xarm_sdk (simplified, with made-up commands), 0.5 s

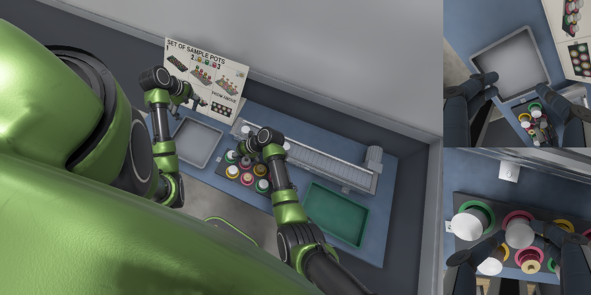R 434 137 49, 1 -2 -100, 42 -91 2, 31, tips 0 -22 144, 12 25 146, -12 26 146. L 425 431 203, 0 0 -100, 91 -42 0, 53, tips 0 35 145, 12 -34 147, -12 -35 146. Base. Camera 83 35 928, 36 23 -91, 55 -84 0
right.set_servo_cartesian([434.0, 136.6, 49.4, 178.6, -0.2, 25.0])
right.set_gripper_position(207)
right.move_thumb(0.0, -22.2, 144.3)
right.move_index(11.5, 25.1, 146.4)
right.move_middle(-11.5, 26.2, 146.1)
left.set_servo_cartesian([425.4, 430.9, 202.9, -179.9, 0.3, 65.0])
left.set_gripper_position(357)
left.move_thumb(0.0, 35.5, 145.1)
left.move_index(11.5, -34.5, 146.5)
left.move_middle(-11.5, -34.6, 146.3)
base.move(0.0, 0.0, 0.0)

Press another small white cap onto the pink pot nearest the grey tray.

right.set_servo_cartesian([432.6, 135.6, 36.6, 178.6, 0.0, 25.1])
right.set_gripper_position(106)
right.move_thumb(0.0, 5.9, 131.2)
right.move_index(11.5, -0.5, 136.8)
right.move_middle(-11.5, 1.3, 138.0)
left.set_servo_cartesian([425.2, 430.6, 202.9, -179.9, 0.4, 65.0])
left.set_gripper_position(359)
left.move_thumb(0.0, 35.7, 145.1)
left.move_index(11.5, -35.3, 146.6)
left.move_middle(-11.5, -35.7, 146.3)
base.move(0.0, 0.2, 0.0)
